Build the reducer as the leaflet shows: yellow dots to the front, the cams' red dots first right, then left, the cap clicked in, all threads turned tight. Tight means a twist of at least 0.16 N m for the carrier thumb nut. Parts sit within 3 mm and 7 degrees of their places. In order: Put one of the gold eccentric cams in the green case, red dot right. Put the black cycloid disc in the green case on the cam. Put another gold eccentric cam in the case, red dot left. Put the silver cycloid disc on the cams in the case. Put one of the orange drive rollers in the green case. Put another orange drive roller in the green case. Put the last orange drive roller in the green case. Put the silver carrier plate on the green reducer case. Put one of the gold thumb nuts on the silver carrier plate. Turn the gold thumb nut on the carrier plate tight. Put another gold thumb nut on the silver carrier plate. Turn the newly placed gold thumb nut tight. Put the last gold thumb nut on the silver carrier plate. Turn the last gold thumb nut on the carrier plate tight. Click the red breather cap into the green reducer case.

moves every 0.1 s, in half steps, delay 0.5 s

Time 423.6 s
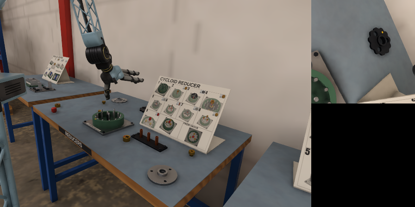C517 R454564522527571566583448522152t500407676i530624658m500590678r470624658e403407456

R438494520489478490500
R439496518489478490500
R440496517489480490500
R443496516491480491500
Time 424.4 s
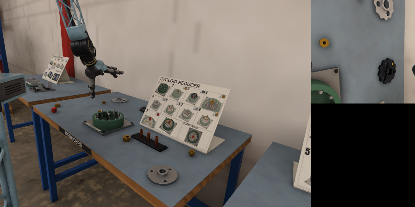C517 R427562533519577561559441555152t500407676i530624658m500590678r470624658e384402460

R453496505492484494500
R455496504494486495500
R458496503494486495500
R461496502494486495500
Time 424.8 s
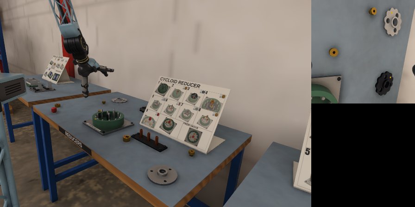C517 R415561536516579559546441566152t500407676i530624658m500590678r470624658e377400460

R463498502496488496500
R466498501496488496500
R470498501496488496500
R476498499497490496500
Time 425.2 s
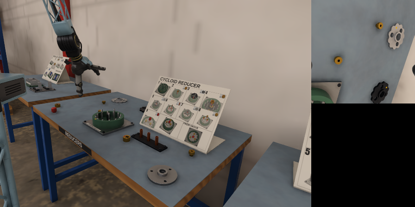C517 R404560537514582556535443574152t500407676i530624658m500590678r470624658e371398459

R478498500497492496500
R480498499497494496500
R484498501498494499500e500496496
R488500501498496499500e504498496
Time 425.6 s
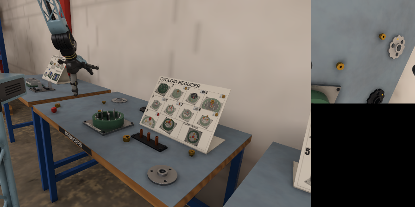C517 R396560537512583554525444579152t500407676i530624658m500590678r470624658e366397458

R494500499498498499500e501498498
R494500499
R496498500
hold
